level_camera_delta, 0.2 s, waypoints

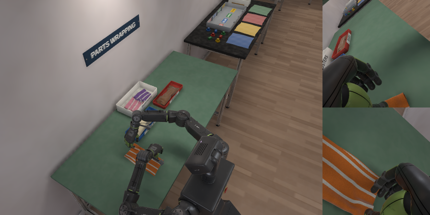R -197 1324 909, 10 98 16, -55 18 -82, 29, tips 15 25 124, 21 69 126, 4 69 125, -12 69 121, -28 71 109. L -33 1323 815, 10 98 16, -46 19 -87, 30, tips 15 -24 125, 21 -69 125, 4 -69 125, -13 -69 122, -28 -71 109. Base. Camera 1407, -1 73 69, 100 1 0

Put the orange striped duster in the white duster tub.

R499495499498501500501t500500500i499501500m500501500r500500500l500500500 L499496498499499501501t500500500i500500500m500500500r500500499l500500501 B500500500
